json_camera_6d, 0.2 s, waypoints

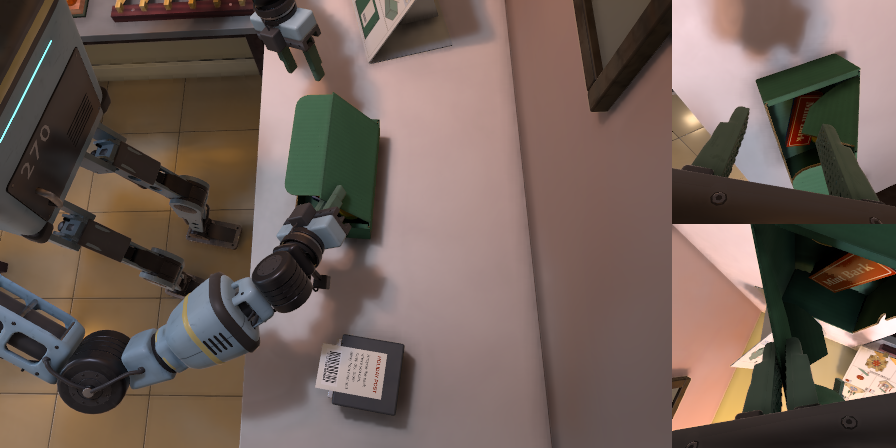R 0 -52 912, 38 -67 64, -77 16 62, 6. L -59 -288 963, 29 53 80, 77 36 -52, 58. Base. Camera 1005, -9 -30 -95
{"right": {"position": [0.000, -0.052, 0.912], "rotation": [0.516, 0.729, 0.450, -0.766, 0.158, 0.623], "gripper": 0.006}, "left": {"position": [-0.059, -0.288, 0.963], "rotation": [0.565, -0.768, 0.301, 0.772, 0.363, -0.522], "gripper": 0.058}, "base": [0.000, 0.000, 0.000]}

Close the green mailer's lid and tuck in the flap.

{"right": {"position": [-0.013, -0.050, 0.925], "rotation": [0.613, 0.708, 0.351, -0.658, 0.211, 0.723], "gripper": 0.000}, "left": {"position": [-0.059, -0.278, 0.949], "rotation": [0.390, -0.805, 0.447, 0.878, 0.179, -0.444], "gripper": 0.058}, "base": [0.000, 0.000, 0.000]}
